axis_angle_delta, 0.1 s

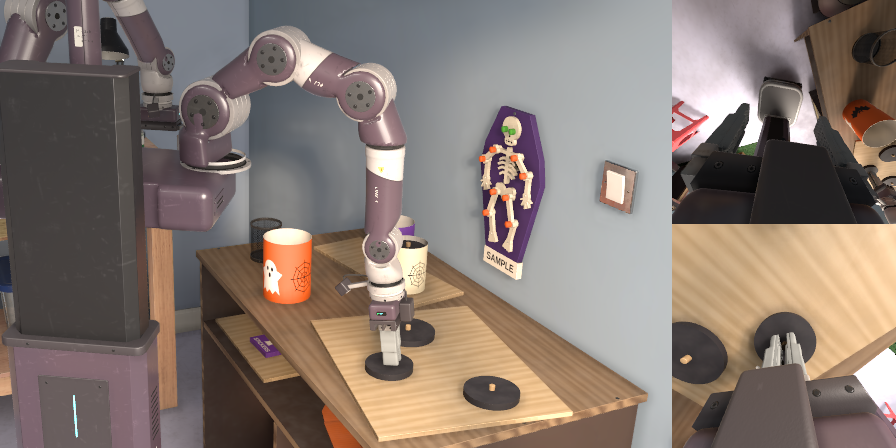R -1 -534 37, -2 -13 -99, -98 19 0, 9. L 413 22 274, 0 0 -100, 0 -100 0, 94. Base. Camera -1471 -548 807, 94 8 -33, 10 -99 3

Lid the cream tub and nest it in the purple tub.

right position: 0.1 0.0 0.5; rotation: -0.80 -0.52 -0.30 0.1; gripper: 0.0
left position: 0.0 0.0 0.0
base: 0.0 0.0 0.0
